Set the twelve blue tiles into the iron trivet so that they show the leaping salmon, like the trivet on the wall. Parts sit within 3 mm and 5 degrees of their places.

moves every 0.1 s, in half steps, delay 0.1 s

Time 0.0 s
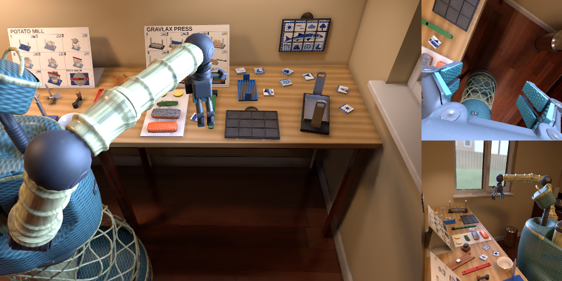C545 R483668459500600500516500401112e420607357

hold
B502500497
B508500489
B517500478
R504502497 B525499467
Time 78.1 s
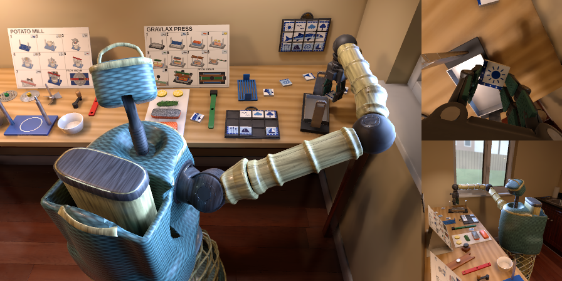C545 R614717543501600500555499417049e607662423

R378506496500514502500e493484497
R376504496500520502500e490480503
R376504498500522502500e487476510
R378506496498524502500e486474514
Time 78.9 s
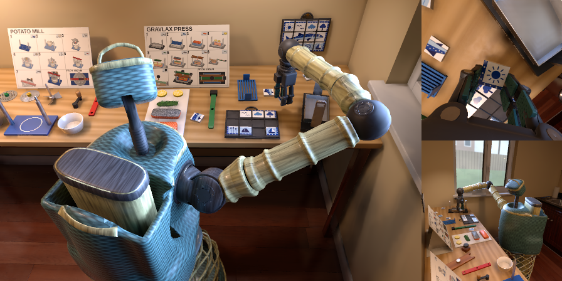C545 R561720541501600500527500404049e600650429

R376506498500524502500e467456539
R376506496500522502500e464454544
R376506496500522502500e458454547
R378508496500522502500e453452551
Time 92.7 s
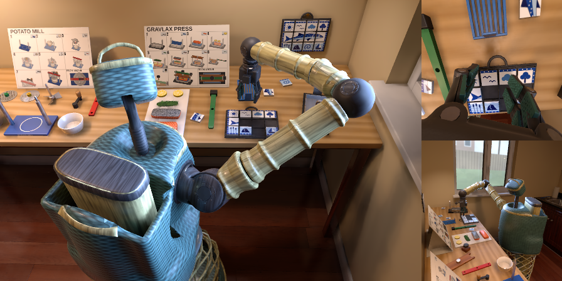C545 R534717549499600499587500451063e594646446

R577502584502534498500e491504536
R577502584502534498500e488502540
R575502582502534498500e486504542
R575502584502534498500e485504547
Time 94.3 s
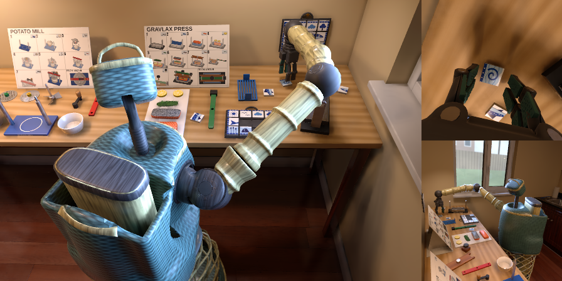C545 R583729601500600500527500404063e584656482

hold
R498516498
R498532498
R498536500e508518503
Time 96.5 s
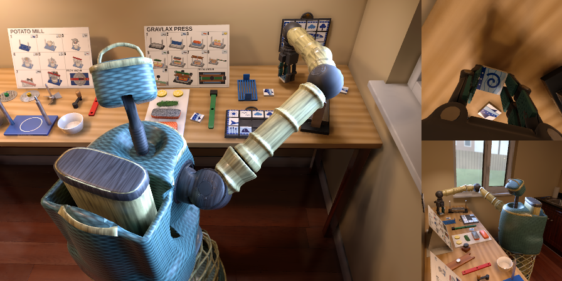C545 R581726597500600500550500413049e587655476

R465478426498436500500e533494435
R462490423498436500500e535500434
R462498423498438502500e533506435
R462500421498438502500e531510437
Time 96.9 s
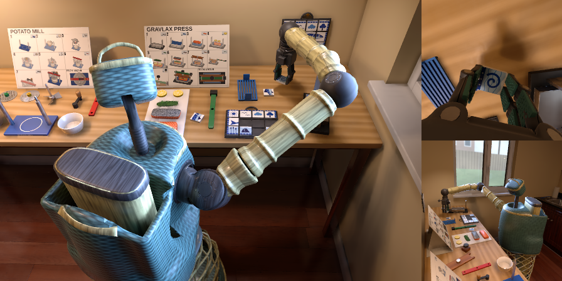C545 R573722580501600501585500447049e595655461

R462498421498436500500e530512439
R460498421498436500500e528514441
R460500421498438502500e526518444
R462500421498438502500e526520444
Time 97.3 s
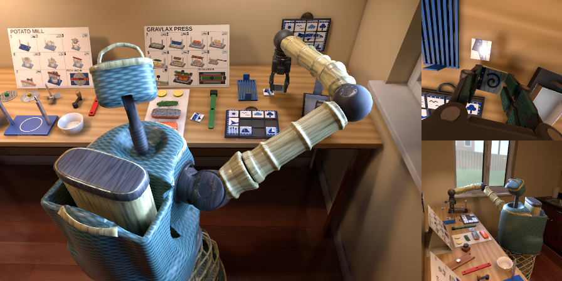C545 R565722563501600501600499493049e601658447

R462500421498436500500e524520444
R460500421498436500500e521520448
R460500421498436500500e519522449
R462500421498436502500e517524451
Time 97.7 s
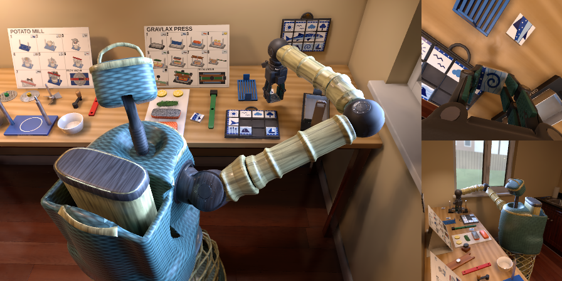C545 R556722545501600501591499541049e606662434

R462500421496436503500e517526453
R460500421498436500500e515524453
R460500423498438500500e514524456
R460502421498438500500
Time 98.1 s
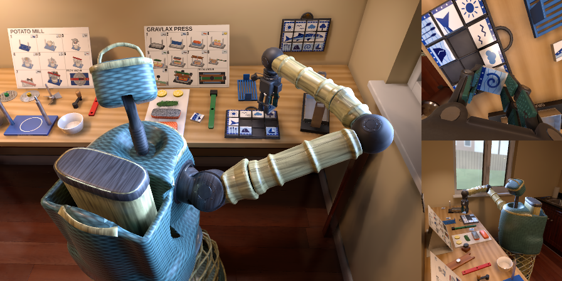C545 R548722528501600501561499579049e609668423

R462510423498436502500
R465518426498438502500
R474524447498452500500
R486528472498468500500
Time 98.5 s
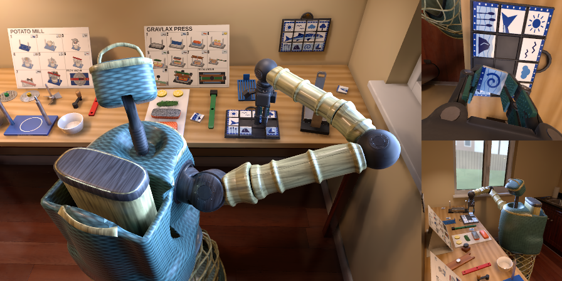C545 R540725512500600501519499598049e611673415

R492526489498484500500
R497516496
R498508500
hold
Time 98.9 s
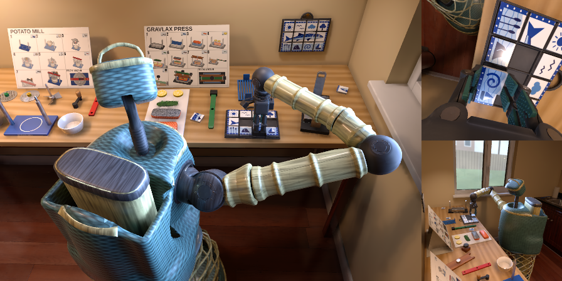C545 R539730509500600500508500600049e612675414

hold
hold
R500508500e503510504
R498518500
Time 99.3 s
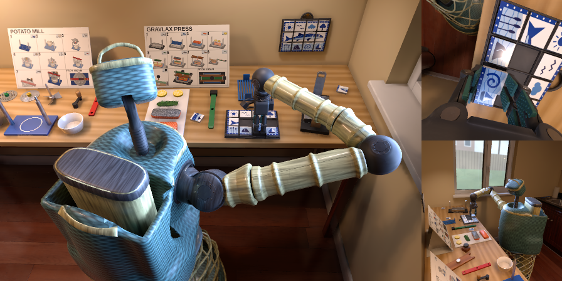C545 R539731509500600500508500600049e612676414

R500524500
R500520500
R498512500
R498506500
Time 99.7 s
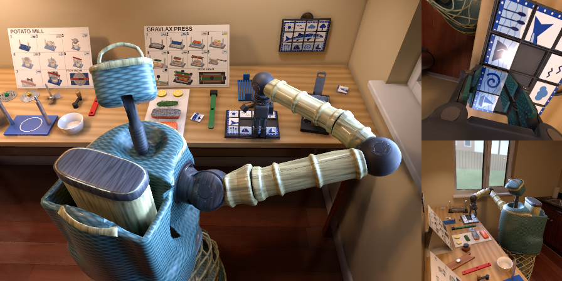C545 R539735509500600500508500600049e613677415

hold
hold
hold
R498500502500498500513
hold
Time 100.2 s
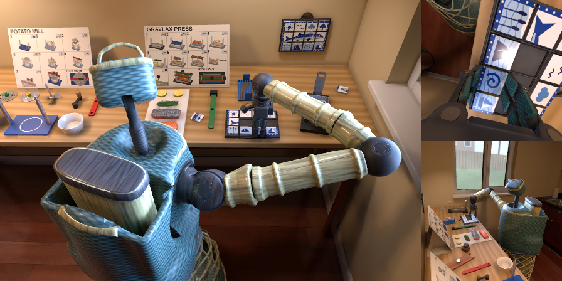C545 R539735509500600500508500600049e613677415

hold
hold
hold
hold
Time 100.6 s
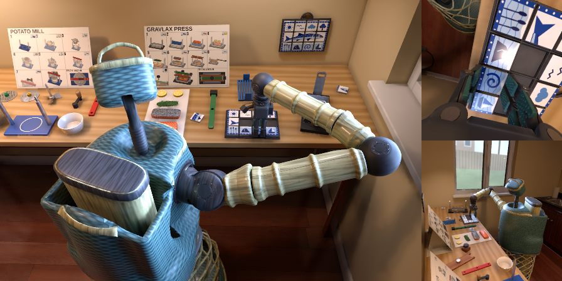C545 R539735510500600500507500600054e613677415

hold
hold
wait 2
R500486500
R494470501500502500500
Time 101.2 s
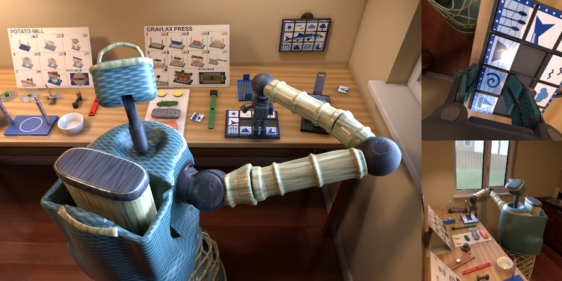C545 R539735509500600500507500600063e612677415

R471452510500508500500
R445446522498512500500
R420460534498512500500e471436577
R403482540500514500500e465436594
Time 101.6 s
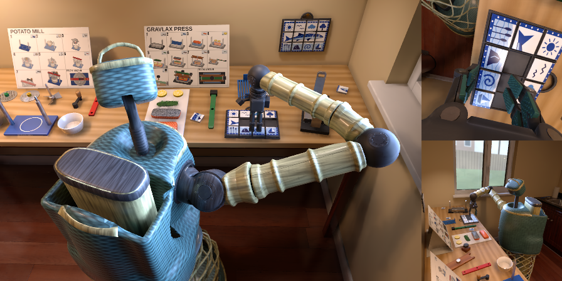C545 R531725513500600500514500599063e608666425

R397496543500514500500e458434601
R395498546500514500500e450436602
R395500544500514502500e444442601
R397502543502514502500e439446596
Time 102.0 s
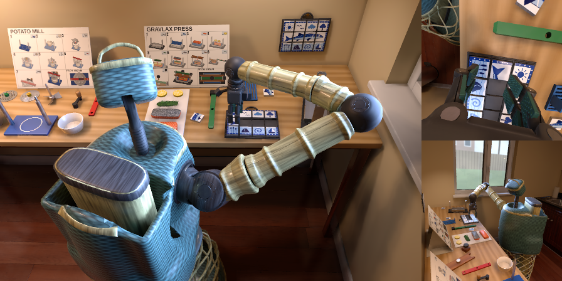C545 R508724523501600499524500597063e597651448

R397502543502514502500e433450595
R395500544500514502500e429456593
R397504543500514502500e424460590
R403510540500514502500e425468584
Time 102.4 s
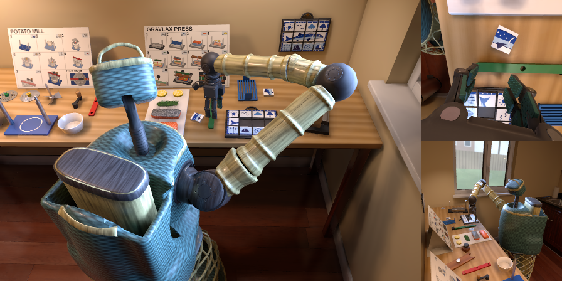C545 R486724532501600500535500594063e581640470

R425516529502512502500e442482563
R454522519502508502500
R481518509
R496514503
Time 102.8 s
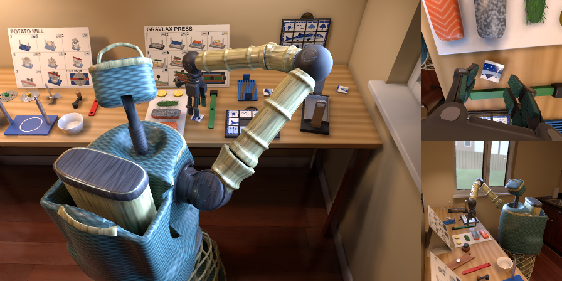C545 R472728538500600500542500591063e571638480

R500508500
R500502500500500500500
hold
hold
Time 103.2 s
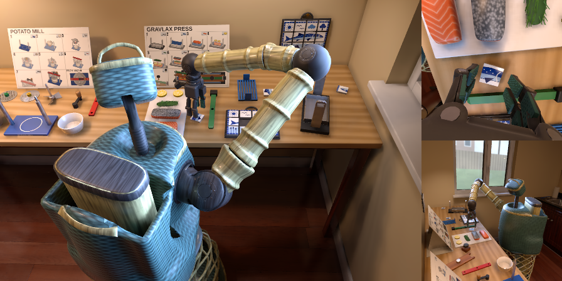C545 R472729538500600500542500591063e571638481

R502516500
R502532498
R500536498e502514514
R498530498e502514514
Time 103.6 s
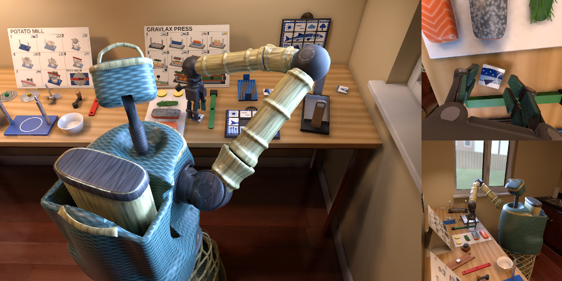C545 R472734538500600500542500591063e572640483

R500522500
R500514500
hold
hold
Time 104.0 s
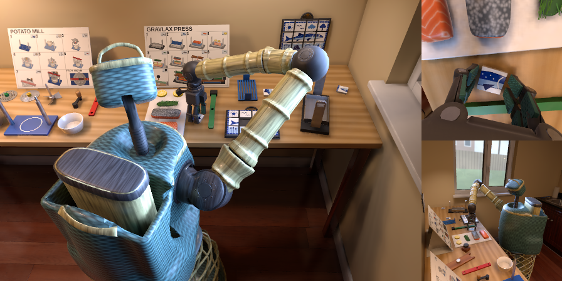C545 R472738538500600500542500591063e571641484

hold
R498500500500500500477
hold
R500500500
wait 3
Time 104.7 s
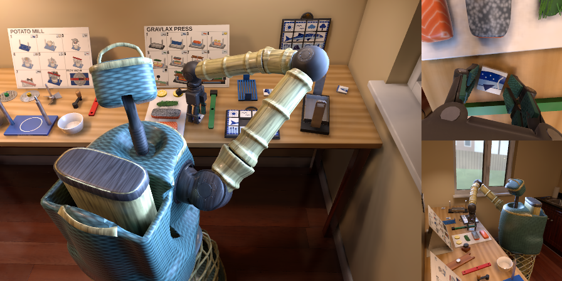C545 R472738538500600500542500591062e571641484

hold
hold
hold
hold
R500490500
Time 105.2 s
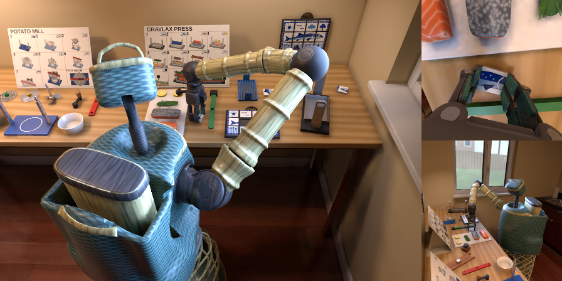C545 R472738538500600500542500591049e571641484

R500476500
R502456500500510500500
R508438499500522500500e501474465
R527424494500534500500e514472445
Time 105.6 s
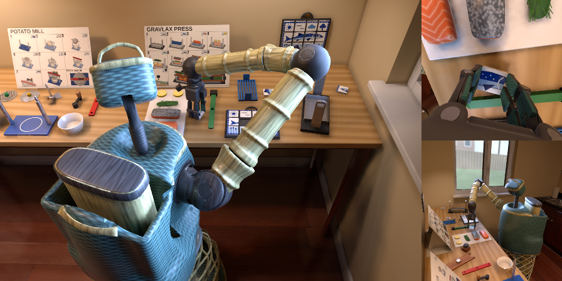C545 R473729538500600500549500587049e572637479

R553424488500542500500e528474427
R578450483500544500500e542488417
R596480480500544498500e550506416
R604498481498544498500e554516415
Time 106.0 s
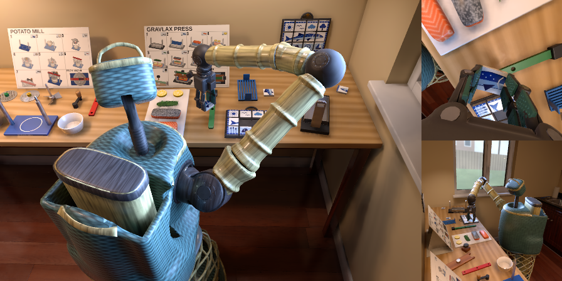C545 R489718534500600501575500566049e581635461

R606506478498546498500e553522418
R606510477500546498500e551526418
R606510478500544498500e547528418
R606510478500544498500e543532419
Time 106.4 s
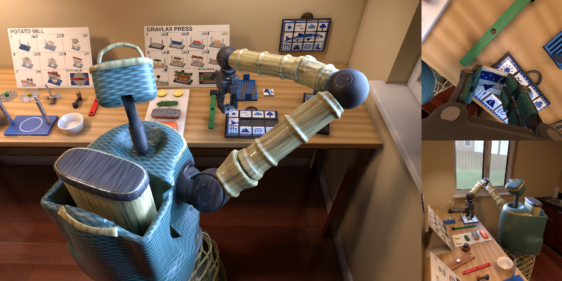C545 R512719529499600500593501537049e592641442

R606512478500546498500e539536422
R604520479500546498500e534538428
R598528482500544498500e531540437
R569534488500534498500e523532460
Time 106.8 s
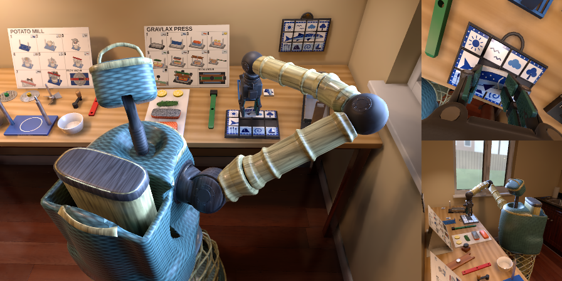C545 R535724524499600500600501503049e600650425

R537536493499522496500e514520482
R514528498499510496500
R502516500
R498506500500500500500
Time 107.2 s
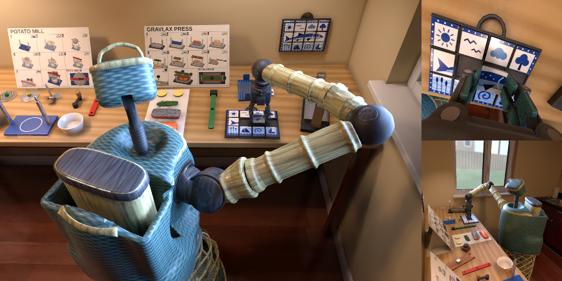C545 R540730523500600500600500492049e602653423

hold
hold
R500510500
R500520500
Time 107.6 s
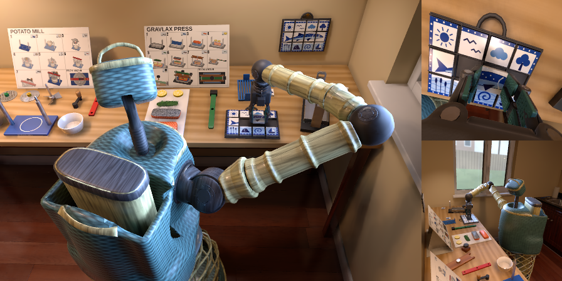C545 R540731523500600500600500492049e602653423

R500522500
R500518500
R498514500
R498508500
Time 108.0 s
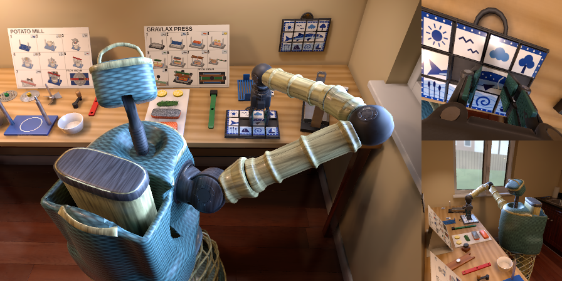C545 R540735524500600500600500492049e603654424

hold
hold
R500500500500500500513
hold
hold
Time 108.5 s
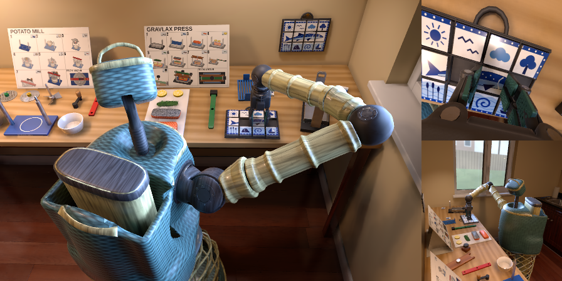C545 R540735523500600500600500492054e603654424

hold
hold
hold
R498484500500498500500
R501468504500492500500
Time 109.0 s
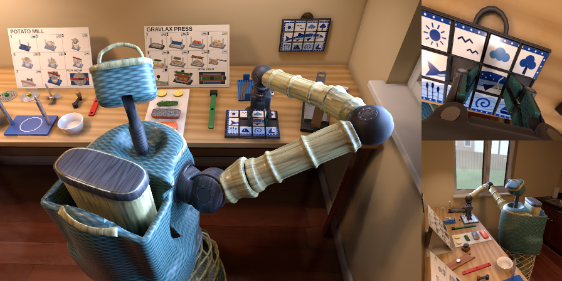C545 R540735523500600500600500493063e603654424

R505454521500472500500e497496508
R513450545500452500500e496496527
R520464568500440500500e492496546
R524482581500436500500e491500560
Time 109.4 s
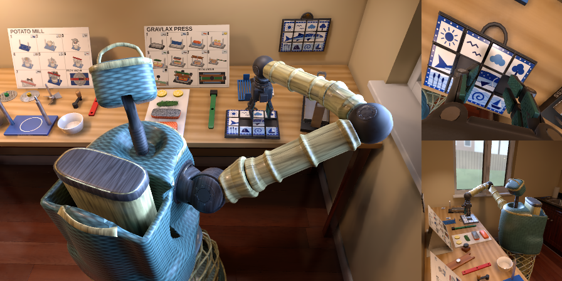C545 R542725530500600500598500519063e602653429

R525494587500434500500e492506568
R527500589500434500500e492508570
R527500589502434500500e490512568
R527502589502434500500e489514566
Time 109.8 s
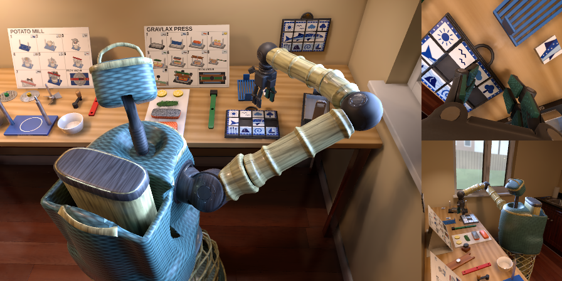C545 R548724550499600499576501564063e600654444

R527502589502434500500e488516568
R525502587502436500500e487516567
R527506585502436498500e485520567
R526510581502440498500e485522563
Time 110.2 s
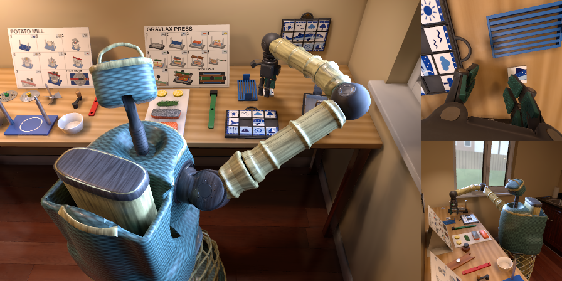C545 R555724569499600499536501593063e597658460

R519518562502454500500
R509522537502468500500
R504518516502484500500
R501512504
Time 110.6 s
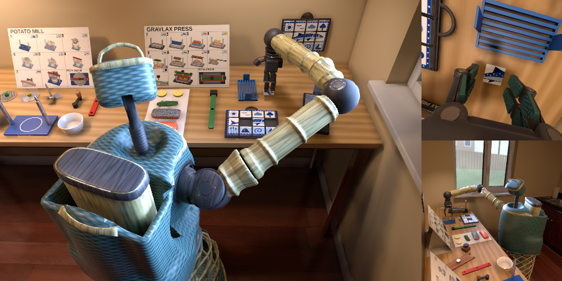C545 R558728580500600499505501600063e595662467

R500506500
hold
hold
R500514502
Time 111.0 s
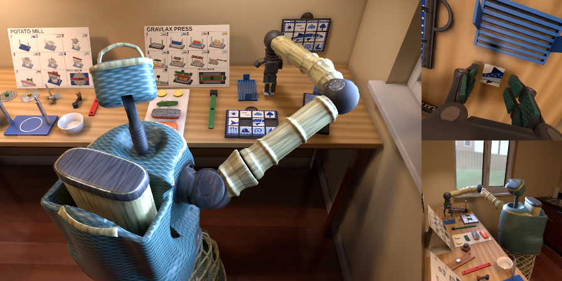C545 R559729581500600500504500600063e596662467

R500530502
R500536502
R500530500e507516503
R498520498e506514501
